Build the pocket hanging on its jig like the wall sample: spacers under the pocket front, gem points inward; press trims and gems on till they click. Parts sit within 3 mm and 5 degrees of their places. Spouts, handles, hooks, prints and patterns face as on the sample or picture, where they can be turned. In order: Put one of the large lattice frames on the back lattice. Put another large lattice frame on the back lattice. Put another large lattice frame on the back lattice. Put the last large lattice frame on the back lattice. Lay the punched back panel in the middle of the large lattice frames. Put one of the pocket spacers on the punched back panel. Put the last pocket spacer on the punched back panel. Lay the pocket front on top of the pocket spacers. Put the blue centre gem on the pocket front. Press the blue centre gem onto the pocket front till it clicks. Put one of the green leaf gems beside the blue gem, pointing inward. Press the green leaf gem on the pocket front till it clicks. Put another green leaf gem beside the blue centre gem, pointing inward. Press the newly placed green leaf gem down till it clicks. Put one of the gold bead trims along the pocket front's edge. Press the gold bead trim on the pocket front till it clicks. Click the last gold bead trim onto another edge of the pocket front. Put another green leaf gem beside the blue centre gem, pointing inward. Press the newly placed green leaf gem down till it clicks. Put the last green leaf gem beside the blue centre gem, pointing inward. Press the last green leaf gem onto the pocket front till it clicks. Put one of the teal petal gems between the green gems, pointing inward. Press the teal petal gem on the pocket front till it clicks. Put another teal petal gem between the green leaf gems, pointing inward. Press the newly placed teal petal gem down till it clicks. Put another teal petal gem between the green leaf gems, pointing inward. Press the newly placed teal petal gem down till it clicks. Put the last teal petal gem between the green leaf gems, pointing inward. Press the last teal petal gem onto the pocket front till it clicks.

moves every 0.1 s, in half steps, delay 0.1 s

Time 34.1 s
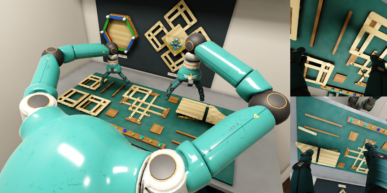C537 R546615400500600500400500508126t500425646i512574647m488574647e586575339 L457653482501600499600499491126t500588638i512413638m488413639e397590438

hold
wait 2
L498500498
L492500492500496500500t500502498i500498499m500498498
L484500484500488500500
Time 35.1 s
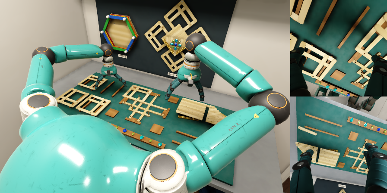C537 R546615400500600500400500508126t500425646i512574647m488574647e586575339 L450653474501600500598499518126t500590636i512412638m488411637e388588435

L442502440498418500500
L444500440498416500500
L442500440498418500500
L444506440498426500500
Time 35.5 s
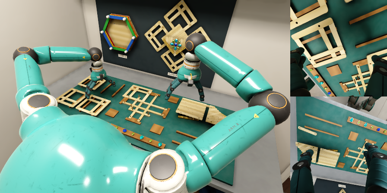C537 R546615400500600500400500508126t500425646i512574647m488574647e586575339 L438653461500600500570500571126t500590636i512412638m488411637e373586428

L455520451498448500500
L469532467498470502500
L484534484
L496526496498496500500
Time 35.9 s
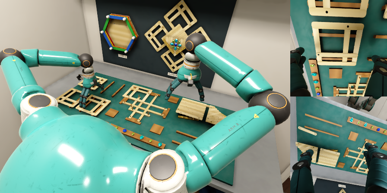C537 R546615400500600500400500508126t500425646i512574647m488574647e586575339 L429658451500600500543501590126t500590636i512412638m488411637e363584420

L498514500
hold
hold
hold
hold
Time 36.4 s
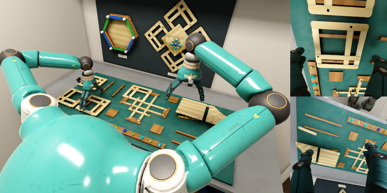C537 R546615400500600500400500508126t500425646i512574647m488574647e586575339 L428661451500600499542501591126t500590636i512412638m488411637e363585420

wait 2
L502510500
L502522500502502500500
L502532498e508502506
L502536498
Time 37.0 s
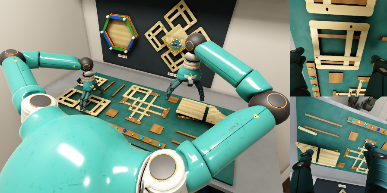C537 R546615400500600500400500508126t500425646i512574647m488574647e586575339 L429662451500600499542501591126t500590636i512412638m488411637e364586420

L502530500
L500524500
L500512500
hold
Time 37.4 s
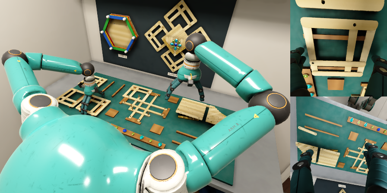C537 R546615400500600500400500508126t500425646i512574647m488574647e586575339 L429670451500600500543500590126t500590636i512412638m488411637e365587422

hold
Lt500493506i500508506m500508506
Lt500501500i500501500m500500501
Lt500496502i500504502m500503502
Lt500493504i500506504m500506504
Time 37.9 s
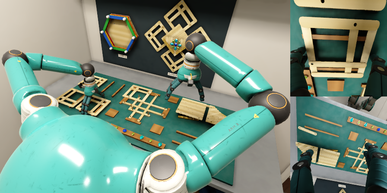C537 R546615400500600500400500508126t500425646i512574647m488574647e586575339 L429670451500600500543500590126t500587639i512415640m488414640e365587422

Lt500493504i500503503
Lt500496503i500503503
Lt500500499i500502501m500501501
Lt500497501i500505501m500503501
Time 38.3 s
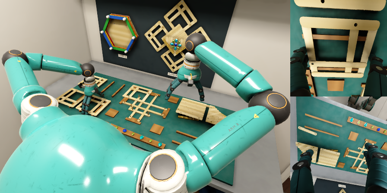C537 R546615400500600500400500508126t500425646i512574647m488574647e586575339 L429670451500600500543500590126t500584640i512417642m488418642e365587422

Lt500494503i500506502m500505502
Li500505502
hold
Lt500493503
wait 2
R506502492 L500492500
R513506482 L500478500
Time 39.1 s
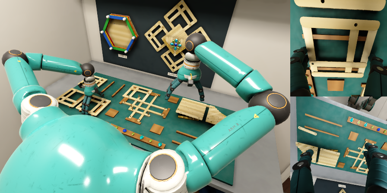C537 R546615400500600500400500508126t500425646i512574647m488574647e586575339 L429670451500600500543500590126t500583641i512418642m488418642e365587422

R523512467 L500456500500504500500
R535518453 L506442498500510500500
R550524435 L536448487500524500500
R558530424 L571466474500538500500
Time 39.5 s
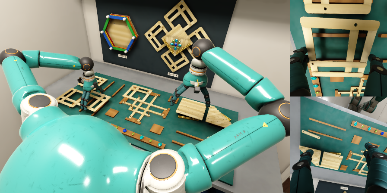C537 R553618392500600501400500508126t500425646i512574647m488574647e590577331 L430660451500600500548500588126t500583641i512418642m488418642e364585420

R565534416e525508391 L597484465500550502500
R565534414 L607494463500556500500
R563532416 L611500461500560500500e591504551
R560530420 L611502461500562500500e599506547
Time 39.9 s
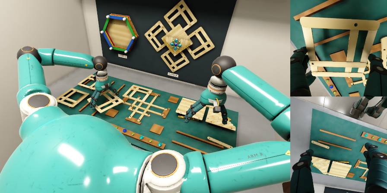C537 R566625373500600501400500508126t500425646i512574647m488574647e596579308 L451657443500600500577500563126t500583641i512418642m488418642e376586429

R552524432 L611500461500566500500e601508539
R542520445 L609502459498568498500e601512531
R529514463 L609500461498566498500e607512523
R517508476 L611500461500564498500e612512515
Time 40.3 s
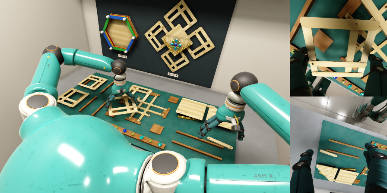C537 R577630360500600500400500508126t500425646i512574647m488574647e594580288 L475657435500600499598501518126t500583641i512418642m488418642e399587438

R508504490 L611500461500560498500e614508505
L609500461500556500500
L603502463500548500500
L595506467500538498500
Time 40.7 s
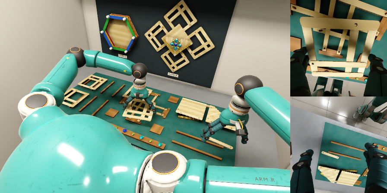C537 R578631357500600500400500508126t500425646i512574647m488574647e593579284 L499657426499600499597501474126t500583641i512418642m488418642e424589440

L573518476500526498500
L547532483500514498500
L520534491500506498500t500494503i500506502m500503501
L506526498
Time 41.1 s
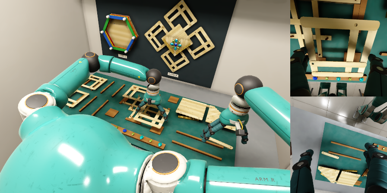C537 R579631358500600500400500508126t500425646i512574647m488574647e593579284 L513662421499600499591500458126t500583641i512418642m488418642e440594437

L500516500
hold
hold
hold
hold
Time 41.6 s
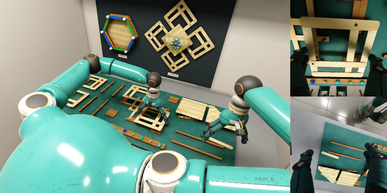C537 R578631358500600500400500508126t500425646i512574647m488574647e593579284 L514665421500600499591499458126t500583641i512419642m488418642e441596437

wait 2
L500502502
L502504504
L502508504
L500510502498500500500
L500512500
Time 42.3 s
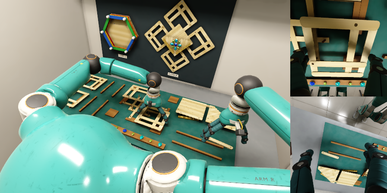C537 R578631358500600500400500508126t500425646i512574647m488574647e593579284 L514665422500600499591499458126t500583641i512419642m488418642e441596437

L500510500
L500510500
L500510500
L500508500
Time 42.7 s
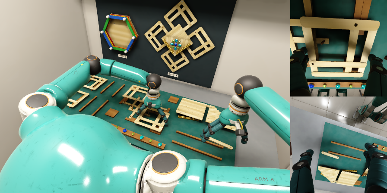C537 R578631358500600500400500508126t500425646i512574647m488574647e593579284 L514667422500600498591499458126t500583641i512419642m488418642e441598437

L500508500
L500508500
L500508500
L500508500
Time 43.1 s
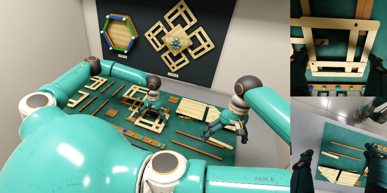C537 R578631358500600500400500508126t500425646i512574647m488574647e593579284 L514670422500600498591499458126t500583641i512419642m488418642e441599437

L500508500
hold
Li500507504
hold
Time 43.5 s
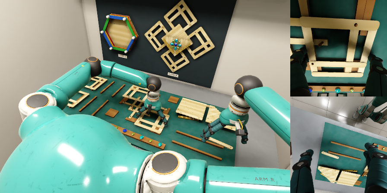C537 R578631358500600500400500508126t500425646i512574647m488574647e593579284 L514671422500600498591499458126t500582641i512418641m488418642e442599437

hold
L500500500t500497502i500504502m500502501
Lt500499500i500501500m500501500
L500500500t500501499i500499498m500498499
Lt500503498i500497497m500497498
Lt500503498i500496498m500496498
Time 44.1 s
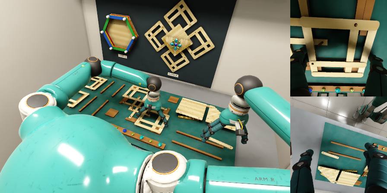C537 R578631358500600500400500508126t500425646i512574647m488574647e593579284 L514671422500600498591500458126t500583640i512418641m488417641e442599437

Li500497498m500497498
L500498500t500502498i500499499
L500490500t500502499i500499500
L500480500i500499500
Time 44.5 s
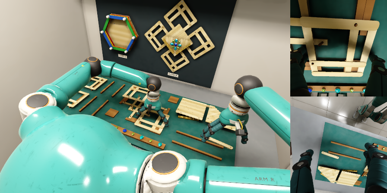C537 R578631358500600500400500508126t500425646i512574647m488574647e593579284 L514671422500600498591499458126t500586638i512414639m488414639e442599437

L500462500
L500448500
L500440500
L500442500
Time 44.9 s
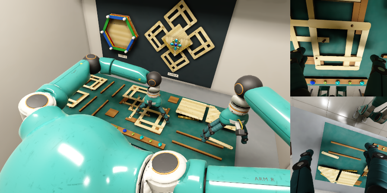C537 R578631358500600500400500508126t500425646i512574647m488574647e593579284 L514663422500600498591499458126t500588638i512413639m488414639e441595437

L500456500
L500474500
L500490500
L500496500
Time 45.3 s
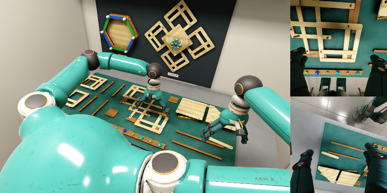C537 R578631358500600500400500508126t500425646i512574647m488574647e593579284 L514653422500600498591499458126t500588638i512413639m488414639e440591436

hold
hold
B500500501
B500500508
B500499523
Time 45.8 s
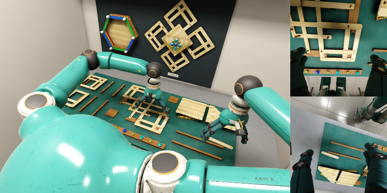C537 R578631358500600500400500508126t500425646i512574647m488574647e593579284 L514653422500600498591499458126t500588638i512413639m488414639e440590436

B501498539
B501496553
B501496562
B502496568
